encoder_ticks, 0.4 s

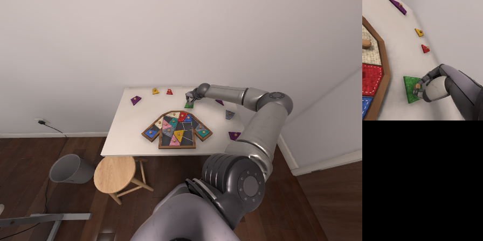R joints 121 87 37 95 -109 -33 28, 479 -432 22, 0 0 -100, 99 -14 0, 4, tips 12 26 105, 13 49 105, 6 36 62, -8 34 55. Torso joints 720. Base. Head -40 55. Camera 105 -49 602, 43 -36 -82, -64 -77 0
3424,3036,2467,3132,812,1674,2370,4,12,26,105,13,49,105,6,36,62,-8,34,55,720,0,0,2048,1592,2679

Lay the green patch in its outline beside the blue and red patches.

3494,3116,2529,3252,699,1482,2510,0,13,33,103,14,42,103,6,36,58,-8,34,51,720,0,0,2048,1594,2678
